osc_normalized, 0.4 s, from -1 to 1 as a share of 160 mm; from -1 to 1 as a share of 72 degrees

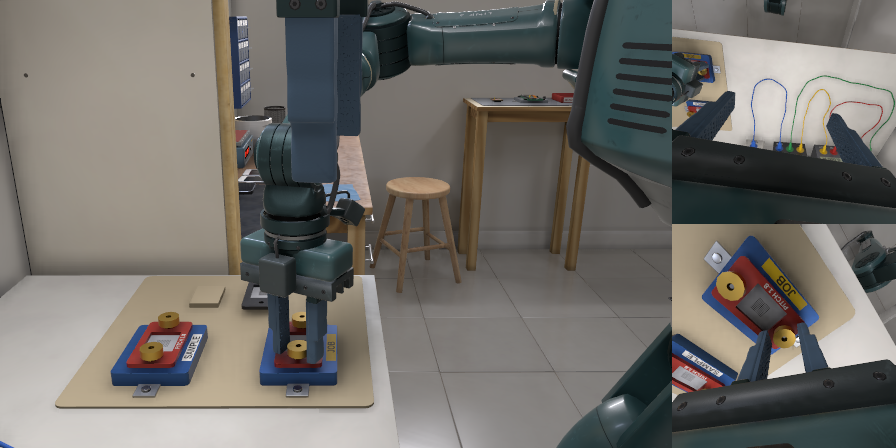R 419 -7 39, 0 1 -100, -93 37 0, 32. L 349 227 314, 0 0 -100, 0 100 0, 110. Base. Camera 302 564 376, 12 -94 -32, -99 -13 0

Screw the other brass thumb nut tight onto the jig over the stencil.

[-0.009, -0.001, 0.000, 0.000, 0.000, -0.317, 0.99, 0.000, 0.000, 0.000, 0.000, 0.000, 0.000, -1.00, 0.000, 0.000, 0.000]
